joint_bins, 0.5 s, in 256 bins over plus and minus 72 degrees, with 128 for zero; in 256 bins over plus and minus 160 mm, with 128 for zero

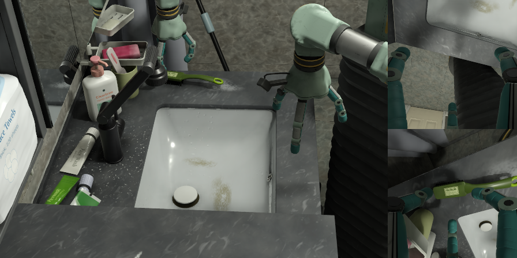R joints 81 83 -86 94 -127 103 76, 392 -566 904, -1 -6 -100, 11 99 -6, 73, tips 0 -45 146, 38 22 146, -39 22 147. L joints 103 13 -88 97 -114 114 -43, 452 -6 1046, 0 0 -100, 0 -100 0, 142, tips 0 82 147, 71 -41 147, -71 -41 147. Torso joints 357. Camera 1240 669 1909, -45 -61 -65, -77 63 -6

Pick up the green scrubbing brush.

125 127 126 125 130 126 115 133 128 128 128 128 128 128 128 128 128 128 128 128 128 128 128 128 255 128 128 128 128 128 128 128 128 128 128
